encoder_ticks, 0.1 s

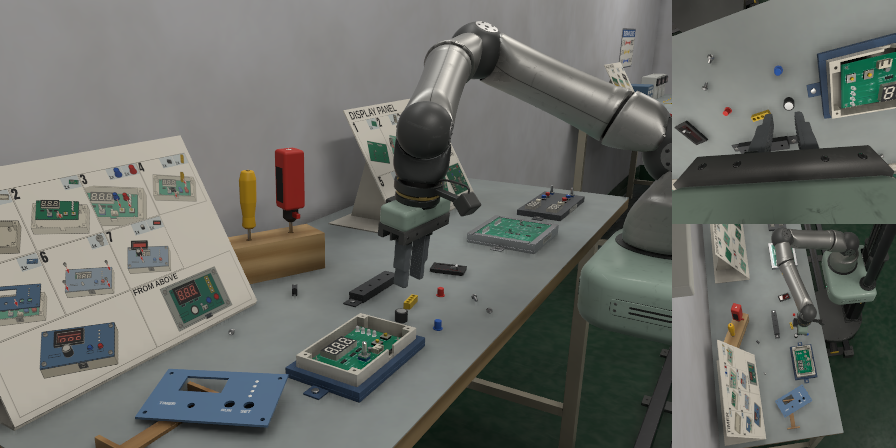R joints -2 64 80 112 -74 79 -62, 337 372 77, 12 -9 -99, 15 99 -7, 28. Torso joints 487. Base. Camera -91 1180 422, 55 -79 -28, -82 -57 0
2023,2782,2958,3317,1205,2950,1339,28,487,0,0,2048

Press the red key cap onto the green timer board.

2044,2703,2930,3459,1110,2947,1490,28,486,0,0,2048
